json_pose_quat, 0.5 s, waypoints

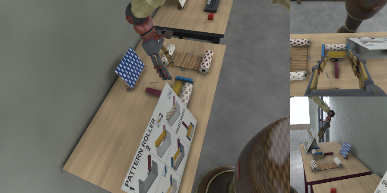R 520 -332 235, -43 10 -90, 12 99 5, 70. Base. Camera 394 214 839, 26 -52 -81, -95 -27 -13
{"arm": {"position": [0.520, -0.332, 0.235], "rotation": [0.221, -0.050, -0.973, -0.039], "gripper": 0.070}, "base": [0.000, 0.000, 0.000]}

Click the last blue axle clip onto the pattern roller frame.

{"arm": {"position": [0.519, -0.331, 0.235]}}
